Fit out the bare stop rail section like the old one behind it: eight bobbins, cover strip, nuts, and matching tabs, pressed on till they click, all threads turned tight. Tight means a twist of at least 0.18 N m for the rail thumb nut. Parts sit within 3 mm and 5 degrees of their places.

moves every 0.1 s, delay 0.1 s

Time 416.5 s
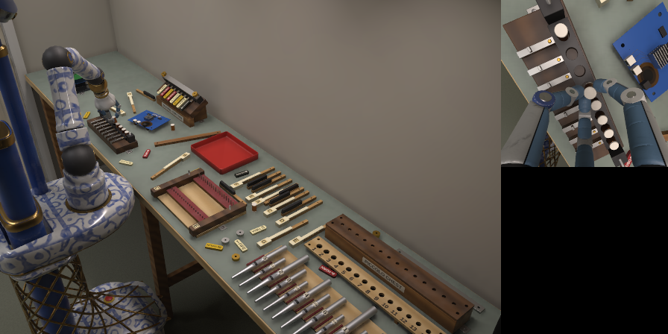C534 R343763742504595532596505473011t500491646i520511649m492505646e333660654

R501500500504500501500
R500500500507500502500
R500500499508500502500
R500501499508500503500
R501501499509500503500
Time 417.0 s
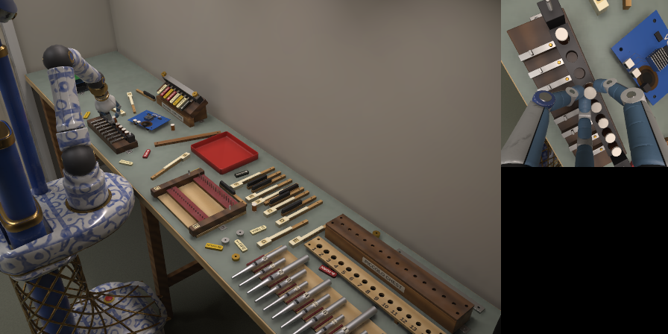C534 R343764742502591542596510473011t500491646i520511649m492505646e335658652

R501501499508500503500
R500501499508500503500
R500500499508500502500
R501501499505500501500
R500503500
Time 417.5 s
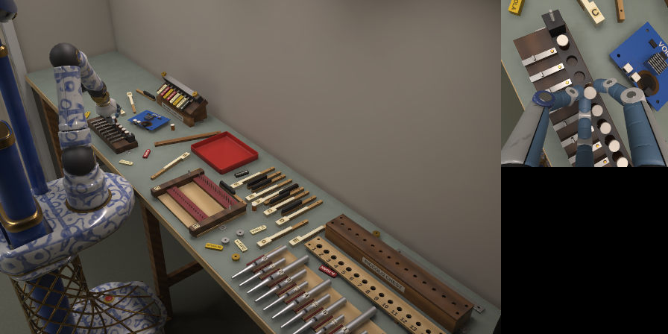C534 R343764742498583555595518475011t500491646i520511649m492505646e342656649

R500505500
R500505500
R500505500
R500505500
R500504500
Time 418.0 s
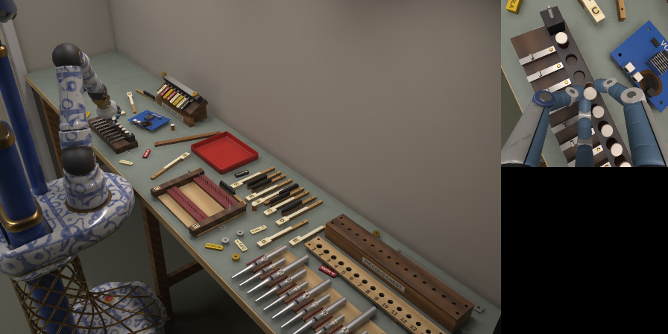C534 R343766742498583556595519475011t500491646i521511649m493505646e344656651

hold
hold
Rt500497500i502501500m496502500
Rt500496500i504502500
Rt500495500i504503500
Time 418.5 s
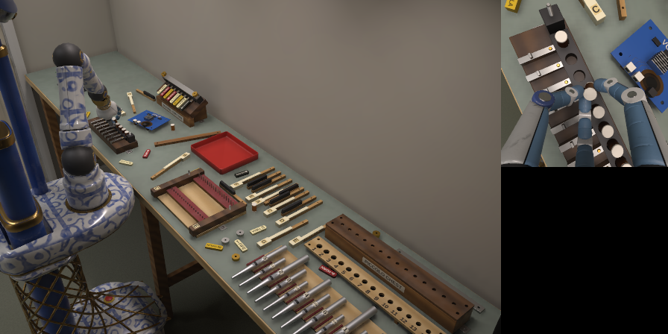C534 R343767742498583556595519476014t500490646i522511649m492506646e344656651

Rt500498500i503502500m497502500
Rt500501500i499500500m499501500
Ri498499500
Rt500502500m501500501
Ri499499500m502500501
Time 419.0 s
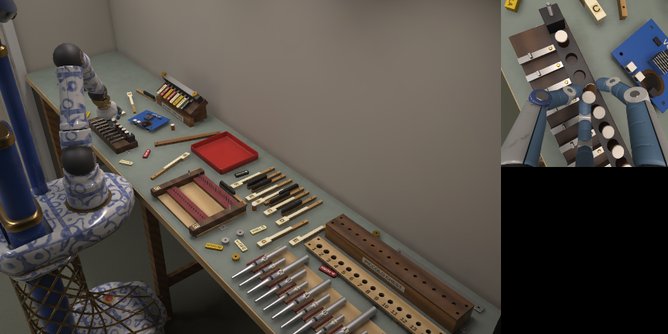C534 R343767742498583555595519476018t500488646i523513649m489507645e344656651

Rm503499501
hold
Rm501499499
Rm499500499
hold
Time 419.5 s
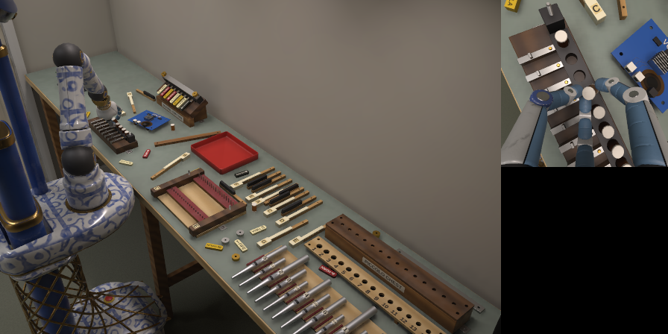C534 R343767742498583555595519476016t500489646i523512649m491506646e344656651

R500498500t500494501i492497498m494502501
R502490500500499500500t500488501i497499498m490505501
R506481501499497498500i498500498
R519482502496492494500
R532488503493486489500m497502500
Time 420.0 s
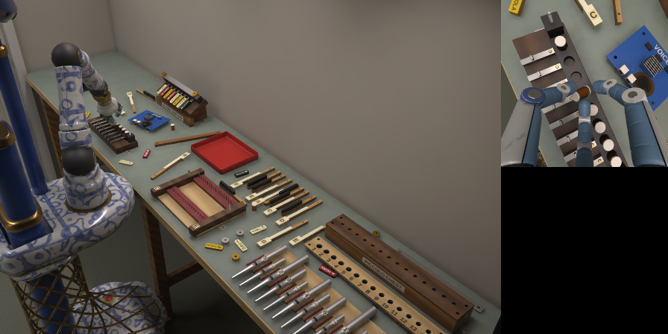C534 R345762743498584554596516479027t500478647i519511647m482510647e344655649

R542493504490482487500
R546496504489479486500
R548498504489477487500
R550500504488477487500
R550501505488476488500
